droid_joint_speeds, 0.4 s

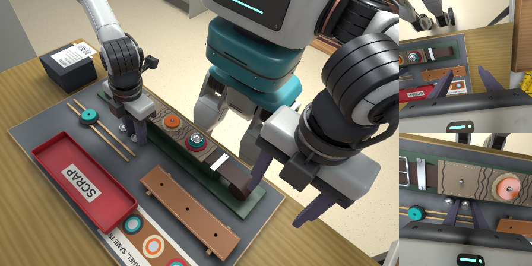R joints 96 21 -104 91 -85 79 -109, 468 -67 23, 0 -1 -100, 3 100 -1, 36. L joints 107 54 -86 93 101 -106 38, 471 310 202, 0 0 -100, 3 100 0, 78. Torso joints 351. Base. Camera 703 304 602, -50 -35 -79, -65 76 7

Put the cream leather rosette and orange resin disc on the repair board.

[0.02, 0.00, 0.02, 0.01, 0.02, 0.02, 0.00, 0.68, 0.00, 0.00, 0.00, 0.00, 0.00, 0.00, 0.00, 0.39, 0.000, 0.000, 0.000, 0.000]
